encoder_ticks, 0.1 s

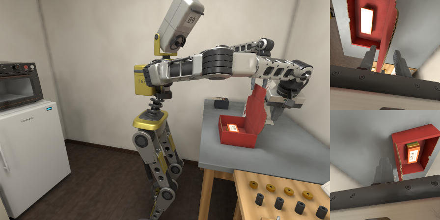R joints 105 34 -109 67 125 -75 116, 559 -171 186, 0 37 -93, -100 -1 0, 0. L joints 109 12 -96 61 -66 89 -39, 528 22 272, 0 -17 -98, 100 1 0, 40. Torso joints 436. Base. Camera 279 -882 418, -25 91 -32, 96 27 2
3239,2439,806,2809,3469,1198,3367,0,3293,2180,952,2745,1299,3066,1603,40,436,0,0,2048

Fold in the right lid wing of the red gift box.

3227,2445,801,2819,3463,1215,3365,0,3293,2181,952,2745,1299,3066,1602,40,436,0,0,2048
